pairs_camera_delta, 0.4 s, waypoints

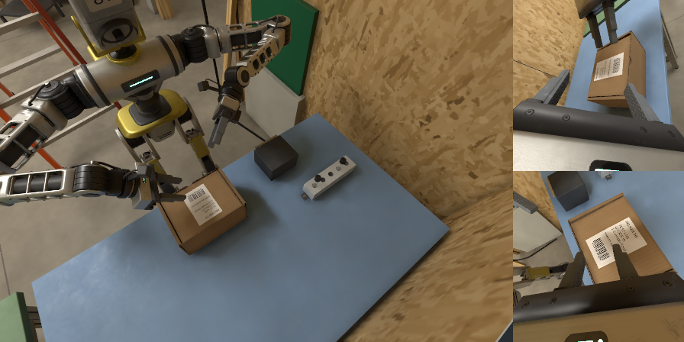R -216 50 690, 67 14 73, 34 81 -47, 46. L -122 -84 716, -31 94 -12, -33 1 94, 90. Base. Camera 1656, -1 -50 -86

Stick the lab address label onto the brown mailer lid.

R: position x=-53 y=-1 z=-58 grip=+44 | L: position x=+0 y=+0 z=+0 rotation rx=+0.0 ry=+0.1 rz=+0.1 | base forward=+0 left=+0 turn_left=+0.0
